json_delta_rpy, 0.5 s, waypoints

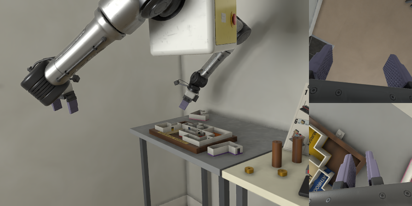R 303 -632 110, 52 13 -85, 23 -97 0, 22. L 561 1 232, 0 -16 -99, -98 18 -3, 94. Base. Camera -282 861 462, 45 -87 -20, -89 -44 -6

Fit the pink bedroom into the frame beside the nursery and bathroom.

{"right": {"position": {"x": -8.5, "y": -124.1, "z": -21.4}, "rotation": {"roll": 0.6, "pitch": -3.6, "yaw": -28.4}}, "left": {"position": {"x": 0.5, "y": -0.5, "z": 0.5}}, "base": {"forward": -0.1, "left": -0.2, "turn_left": 0.0}}
